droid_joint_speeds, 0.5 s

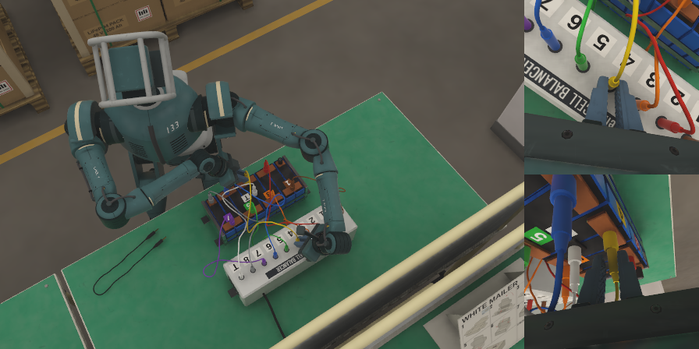R joints 90 -14 -94 106 -107 55 -153, 196 250 149, -8 56 -82, -99 -15 -1, 15. L joints 96 56 -107 59 -54 104 51, 456 396 145, -39 -43 -82, -74 68 0, 10. Torso joints 370. Base. Camera 973 262 1617, -47 3 -88, 15 99 -4

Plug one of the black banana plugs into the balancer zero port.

[0.07, 0.10, 0.09, 0.11, 0.09, 0.05, -0.01, 0.81, 0.05, -0.08, 0.02, -0.21, -0.01, 0.14, -0.07, 0.82, 0.000, 0.000, 0.000, 0.000]
